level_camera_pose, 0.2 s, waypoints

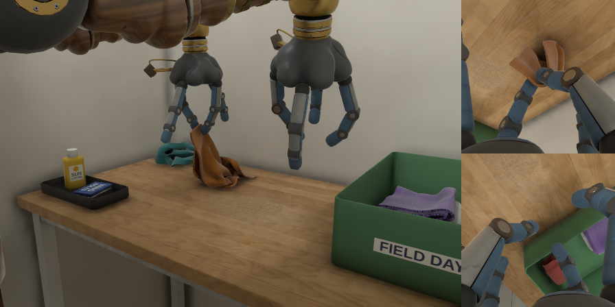R 139 139 696, 6 95 30, 93 6 -36, 37, tips 0 -12 179, 72 0 179, 0 45 179, -90 0 179. L -77 171 951, 3 100 7, -85 -1 52, 2, tips 0 10 179, 129 0 171, 0 -12 181, -116 0 177. Base. Camera 339, 0 25 97, 100 0 0
R535535424506595530593506464037t500500500i500500500m500500500r500500500 L481543488503600507415499552002t500500500i500500500m500500500r500500500 B500500500

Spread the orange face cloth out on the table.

Rm500501500 L475535483505600508415500552000t500492496i500500499m500514492
